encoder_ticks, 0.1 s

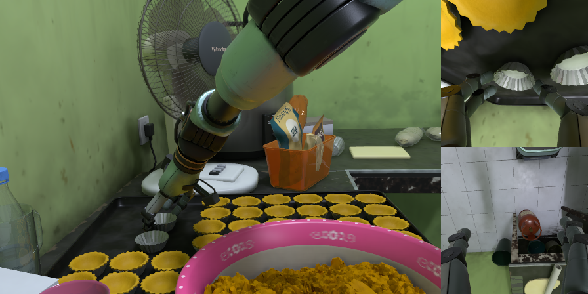R joints 27 0 88 0 -115 -90, 544 -237 982, 0 0 -100, 0 100 0, 126, tips 0 -75 146, 12 74 147, -12 74 147. L joints -9 54 58 32 -36 -30, 378 771 852, 31 50 -81, -91 40 -10, 55, tips 0 36 146, 12 -37 147, -12 -35 147. Torso joints 834. Camera -350 526 1158, 96 16 -22, 15 -99 -5
2356,2049,3046,2048,743,1023,126,0,-75,146,12,74,147,-12,74,147,1951,2662,2707,2417,1643,1707,55,0,36,146,12,-37,147,-12,-35,147,834

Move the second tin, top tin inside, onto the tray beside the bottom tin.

2356,2048,3045,2048,743,1023,126,0,-75,146,12,74,147,-12,74,147,1950,2662,2708,2416,1642,1709,59,0,39,146,12,-40,147,-12,-37,147,834
